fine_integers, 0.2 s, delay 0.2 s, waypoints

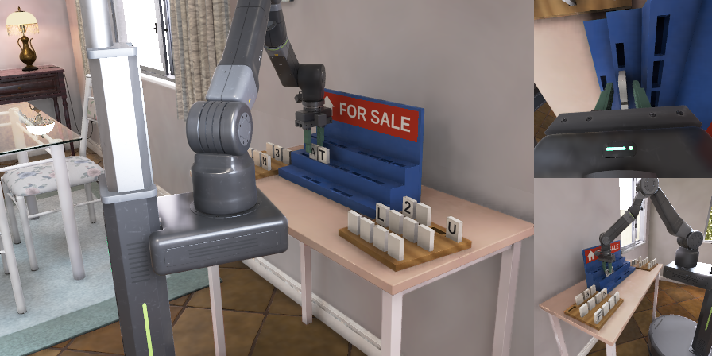R 449 407 891, 0 0 -100, 97 24 0, 34. Base. Camera -203 -1191 1391, 28 90 -33, 95 -31 -5
44936,40741,89090,19287,24759,10,3401,0,0,0

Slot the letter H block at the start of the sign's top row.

43472,42678,92648,19284,24759,7,3401,-23,-55,0
